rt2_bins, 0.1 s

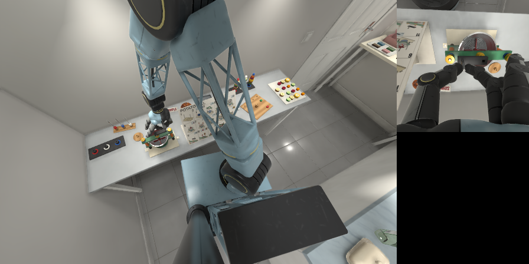R 459 320 236, -1 9 -100, -16 98 9, 1, tips 0 -12 175, 30 103 173, 0 13 177, -30 98 175. Base. Camera 2 190 983, 44 -10 -89, -22 -97 0

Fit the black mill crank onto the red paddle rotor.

0 128 127 125 128 128 128 255 128 128 128 128 128 128 128 128 128 128 128 128 128 128 128
